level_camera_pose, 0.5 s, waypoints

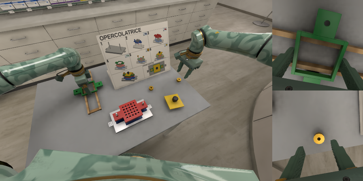R 279 420 429, 0 100 0, -44 0 90, 52. L -289 469 361, -1 100 -1, -43 1 90, 87. Base. Camera 498, 0 81 58, 100 0 0
R570605357500600500456500590052 L428617340499600499457501590087 B500500500

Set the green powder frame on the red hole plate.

L433597337499600499457500590076
